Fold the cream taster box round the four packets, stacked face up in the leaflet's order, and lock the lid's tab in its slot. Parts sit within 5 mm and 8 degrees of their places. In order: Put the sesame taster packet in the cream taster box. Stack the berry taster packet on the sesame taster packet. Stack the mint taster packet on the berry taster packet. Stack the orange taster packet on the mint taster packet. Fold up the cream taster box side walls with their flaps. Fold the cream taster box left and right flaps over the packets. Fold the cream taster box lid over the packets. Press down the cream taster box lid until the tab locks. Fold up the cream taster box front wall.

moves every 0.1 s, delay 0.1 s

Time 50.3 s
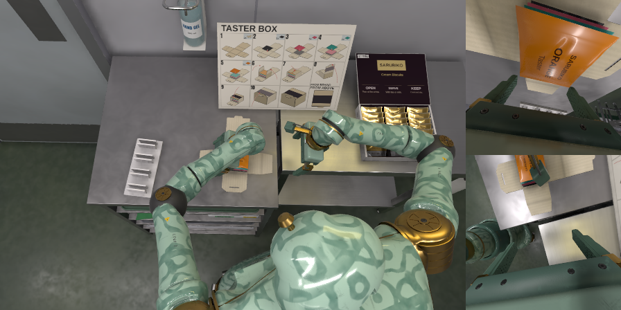C569 R546745342474596501504500600110e632707332 L484765346450587503495501400100e460705294

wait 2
R499500500500500499500 L497500500499500493500
R495502500500500498500 L492501499499500486500
R482507500500500496500 L485501499498499477500
R470513501500500494497 L479500499498499471500
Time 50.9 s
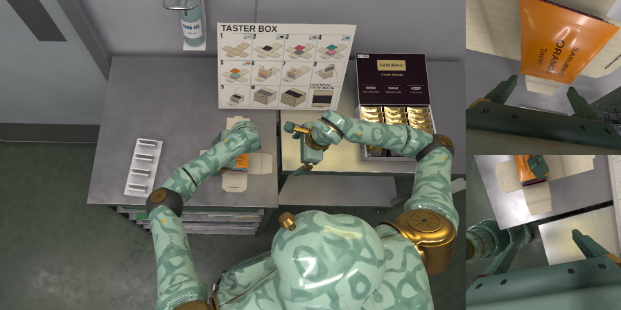C569 R546746342475597501504500600110e630707332 L482765346458591502495500400100e456706292

R461517502500500492500 L471500500499500470500
R458519502500500491495 L466500500499500473506
R460520502500500491500 L468500497499500479500
R464522502500500491495e451499508 L474499492500500485509
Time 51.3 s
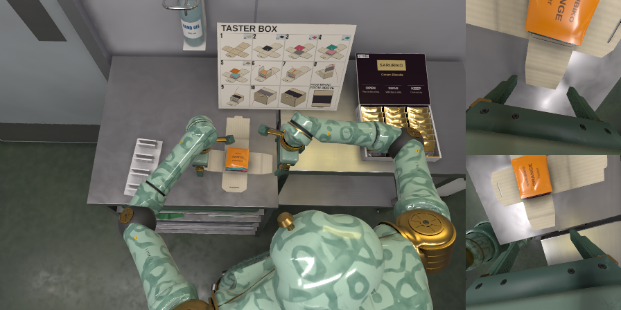C569 R531752342486599500504500600102e611710338 L471765346497600500496500400102e440709282

R475526501500500493500e462501503 L485500483500500492500
R485529500500500494500e475503499 L494501476
R494528500500501495500e485506497 L500502476
R497524500501501497497e490506496 L501501481
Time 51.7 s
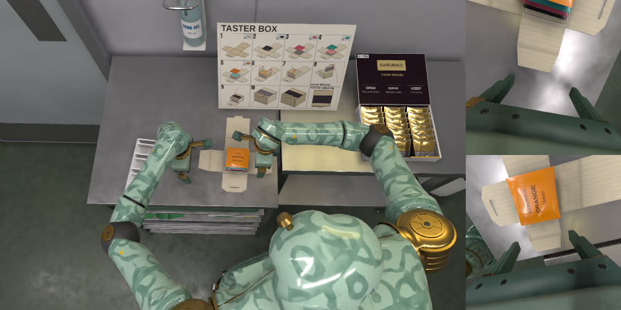C569 R520763343497600500503500600097e595710340 L464765340511599500496501400110e431710273

R499516500e496506497 L501501489
R500507500500499500500e499504498
R501503500
R501502500500500500478
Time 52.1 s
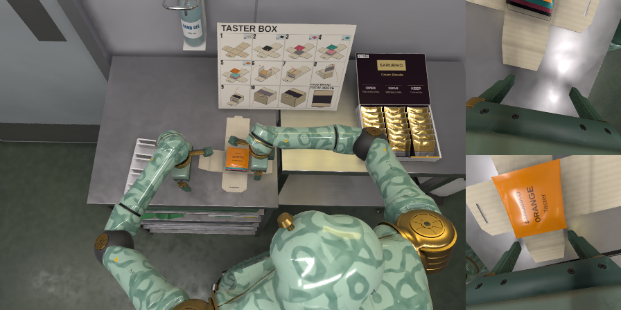C569 R519770343500600500504500600094e592712339 L464766335511599500496501400110e429711269

hold
R499500500500500500504
hold
hold
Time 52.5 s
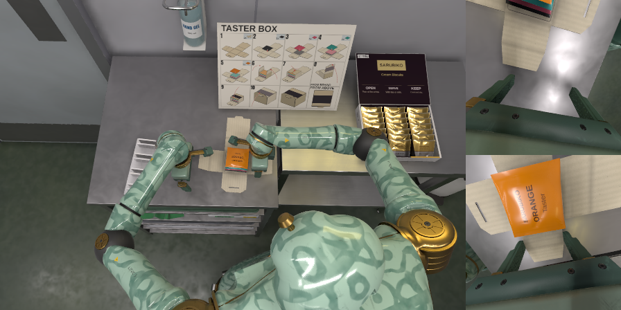C569 R519770343500600500503500600080e592712339 L464766335511599500496500400110e429711269

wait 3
R501501500
hold
hold
R500501500500500500497
hold
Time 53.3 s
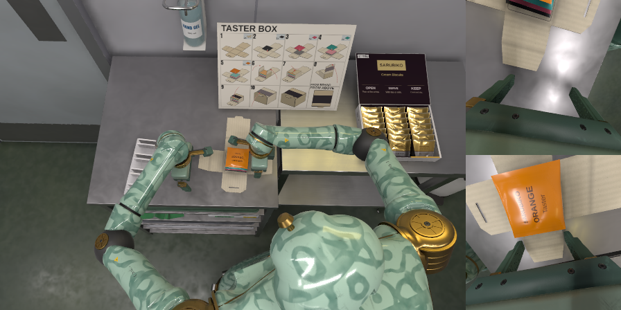C569 R519770343500600500503500600080e592712339 L464766335511599500496500400110e429711269

R501501500500500500495
hold
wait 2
R500501500500500499496
R500499500500500497500e494492504
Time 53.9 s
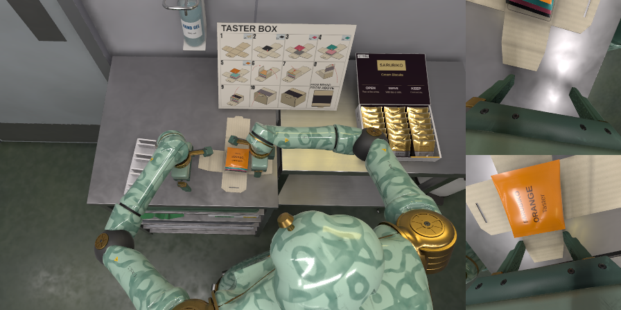C569 R519770343500600500503500600076e592712339 L464766335511599500496500400110e429711269

R500497500500500490500e481482508
R500495500499500483500
R498493499499500477500
R498492499499500474500e444469498
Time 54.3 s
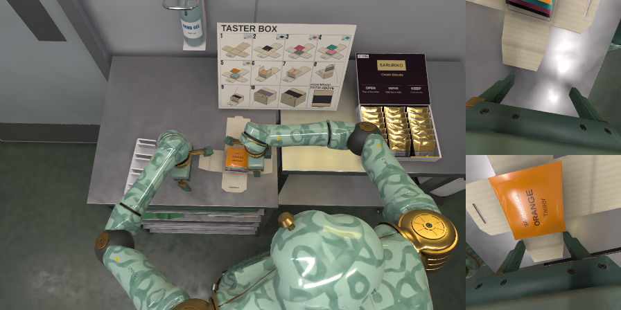C569 R519769343513599499503500600076e585707341 L464766335511599500496500400110e429711269

R498492499499500475500e444471493
R498492500499500479500e451477488
R498494499499500487500e469486490
R499496500500500495500e485491495
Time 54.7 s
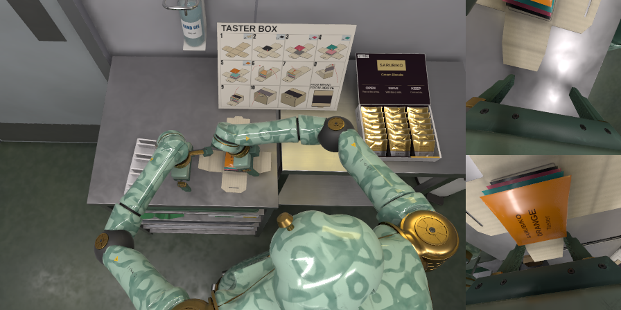C569 R518767343546589498503500600076e563696338 L464766335511599500496500400110e429711269

hold
R500500500500500500524
hold
hold
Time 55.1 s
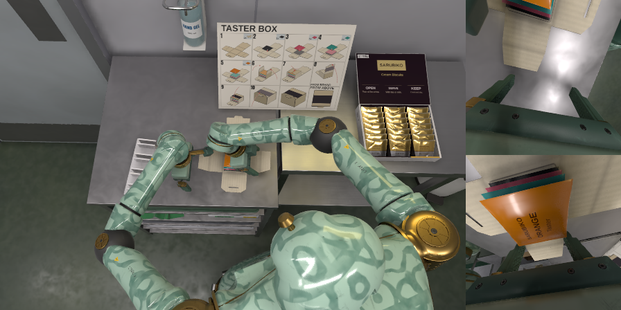C569 R518766343550587498503500600077e559694337 L464766335511599500496500400110e429711269

hold
hold
hold
R505500499501500508500
R510501498501500516500
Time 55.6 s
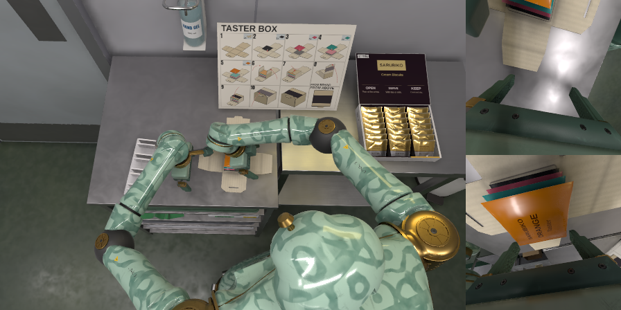C569 R518766343549587498503500600100e559694337 L464766335511599500496500400110e429711269

R519501499501501526500
R526500498501501532500
R534499498502501532500
R537499498502500528496
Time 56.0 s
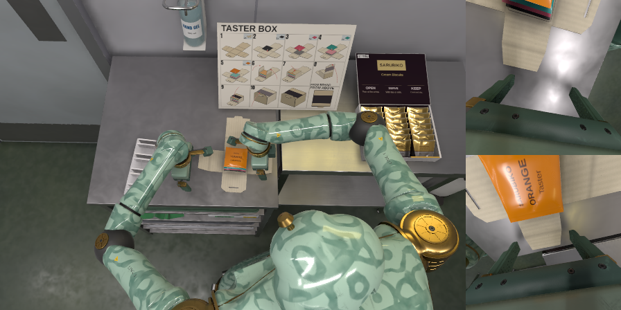C569 R524766343519598499504500600100e586699344 L464766335511599500496500400110e429711269

R530500498501500519500
R520501498500500510460 L500500499
R507503499500500503460 L500501498
R499505500500500500460 L500502497
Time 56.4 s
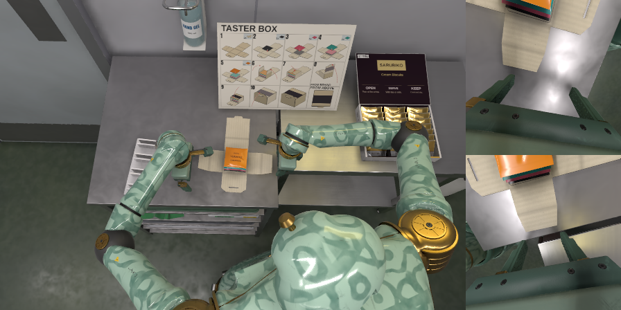C569 R537766342489599501504500600056e615704340 L464766335511599500496500400110e429711269

R495507499500500499460 L502505493499500501500
R494509500500500499460 L504507490498500501500
R493507500500500502474 L507506491498500499500
R492503500500500506500 L508503494498500496500
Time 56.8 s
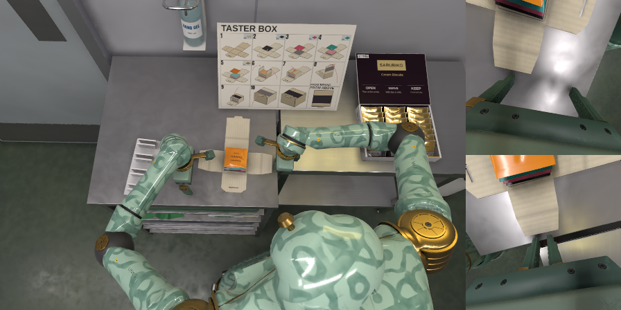C569 R535769342490600501504500600016e613706340 L465768333510600499496499400110e429712268

R494498500501500512500 L507500497499500490500
R495496500501500518500 L506498499499500484500
R496493500501500520500 L505495499499500481500
R496491500501500518500 L506492499499499481500
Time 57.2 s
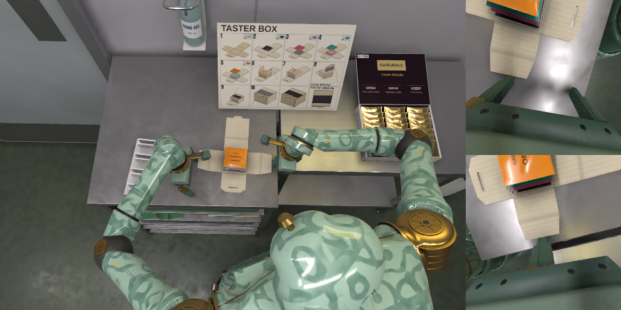C569 R532769342471596501504500600000e619709336 L468768331526596497496498400110e428713266

R495488500501500515500 L506489499499498484500
R493487500501500512500 L507488500500497487500
R491486500501500511500 L511487500501495489500
R489486500501500510500 L514487499502492490500
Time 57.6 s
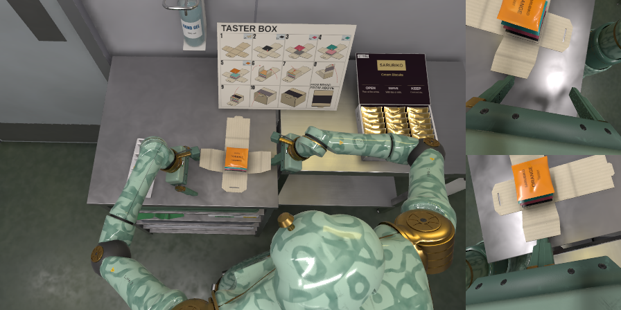C569 R529764342452588502504500600000e628712331 L470763331547588498499498400110e426714263

R487487501501500509500 L519488498502488491500
R484489501500500509500 L523489498502484491500
R482492501500500509500 L527491499502481492500
R481494500501500508500 L529493500503479492500
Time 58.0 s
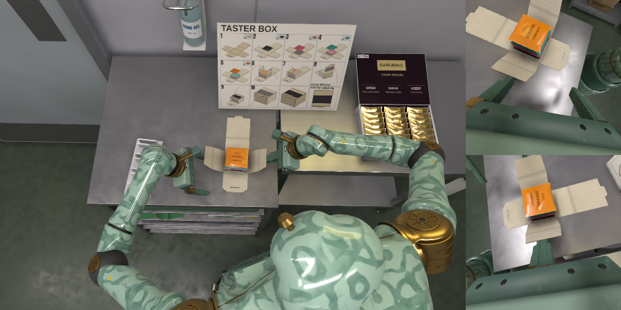C569 R524759343441581502505500600000e629713329 L479759331557582510518500402110e425716257

R481496500501500507500 L531497501503477493500
R481498501500500507500e491507501 L531501502503475494500
R483502501500500506500 L530503503503475494500
R486504500501500505500 L527504504503475495500
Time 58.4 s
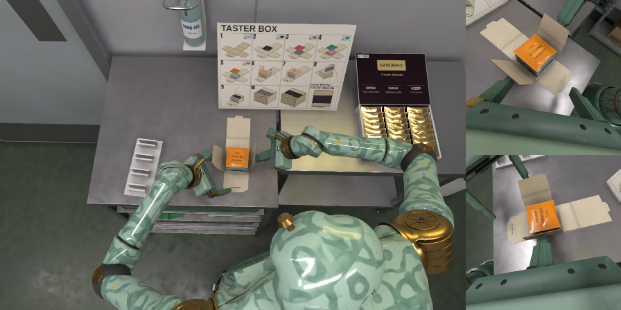C569 R516758343433574503504500600000e625717329 L491758332556576533550501413110e426722250

R489504500501500504500 L522504506504474496500e521526486
R493503500500500503500 L519505507504473496500
R496501500 L515506509504471497500
L510507511503470498500
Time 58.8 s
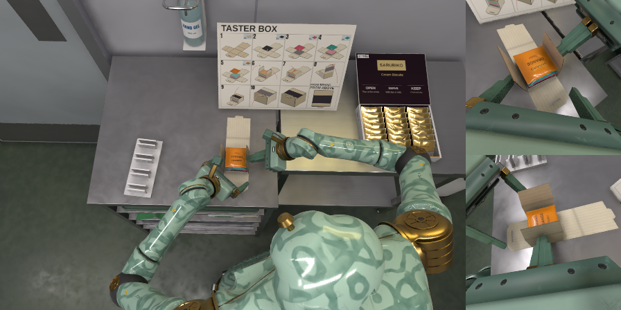C569 R512759343430571503504500600000e622719328 L499760334546571553575500434110e434732245

L506509511503470499500
L502510511503471499500
L499511510502473500500
L497511509501476500500
